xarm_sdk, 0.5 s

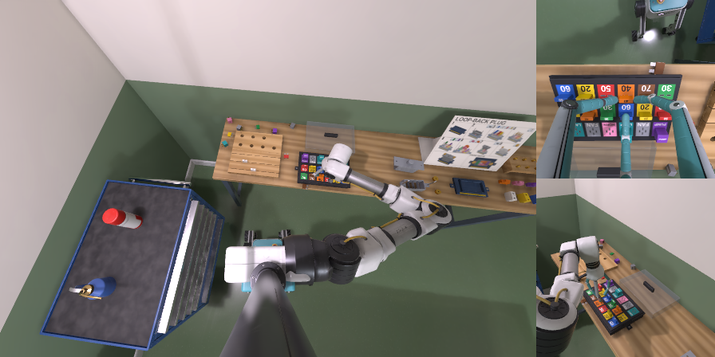R 452 -311 79, 14 -1 -99, 61 79 7, 34, tips 0 -24 199, 21 12 200, -19 12 199. Base. Camera 34 -11 1092, 36 0 -93, -1 -100 -1
arm.set_servo_cartesian([452.2, -310.9, 79.0, 175.8, 6.7, 141.9])
arm.set_gripper_position(166)
arm.move_thumb(0.0, -23.7, 199.0)
arm.move_index(20.6, 12.4, 199.7)
arm.move_middle(-19.4, 11.6, 199.2)
base.move(0.0, 0.0, 0.0)

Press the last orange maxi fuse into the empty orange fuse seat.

arm.set_servo_cartesian([452.9, -310.9, 77.3, 175.9, 6.8, 141.9])
arm.set_gripper_position(81)
arm.move_thumb(0.0, -17.7, 198.2)
arm.move_index(12.5, 6.8, 197.8)
arm.move_middle(-12.1, 7.0, 197.6)
base.move(0.1, 0.0, 0.0)
